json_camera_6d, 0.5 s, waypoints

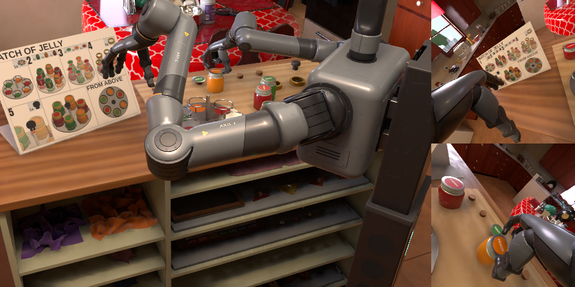R 5 -267 1851, -4 84 55, -73 -40 56, 32, tips 17 13 112, 27 79 113, 6 44 72, -13 40 64. L -216 -174 1329, -4 84 54, 85 31 -42, 96, tips 17 13 122, 29 -106 123, 6 -107 125, -18 -107 121. Base. Camera 870, 4 -84 -54
{"right": {"position": [0.005, -0.267, 1.851], "rotation": [-0.686, 0.378, -0.622, -0.727, -0.398, 0.560], "gripper": 0.032, "thumb": [0.017, 0.013, 0.112], "index": [0.027, 0.079, 0.113], "middle": [0.006, 0.044, 0.072], "ring": [-0.013, 0.040, 0.064]}, "left": {"position": [-0.216, -0.174, 1.329], "rotation": [0.521, -0.444, 0.729, 0.852, 0.314, -0.419], "gripper": 0.096, "thumb": [0.017, 0.013, 0.122], "index": [0.029, -0.106, 0.123], "middle": [0.006, -0.107, 0.125], "ring": [-0.018, -0.107, 0.121]}, "base": [0.000, 0.000, 0.000]}

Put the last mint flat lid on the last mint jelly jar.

{"right": {"position": [-0.021, -0.294, 1.859], "rotation": [-0.176, 0.538, -0.824, -0.984, -0.127, 0.128], "gripper": 0.037, "thumb": [0.017, 0.010, 0.113], "index": [0.027, 0.082, 0.115], "middle": [0.006, 0.044, 0.074], "ring": [-0.013, 0.040, 0.067]}, "left": {"position": [-0.216, -0.175, 1.329], "rotation": [0.521, -0.444, 0.729, 0.852, 0.314, -0.418], "gripper": 0.096, "thumb": [0.017, 0.013, 0.122], "index": [0.029, -0.106, 0.123], "middle": [0.006, -0.107, 0.125], "ring": [-0.018, -0.107, 0.121]}, "base": [0.000, 0.000, 0.000]}
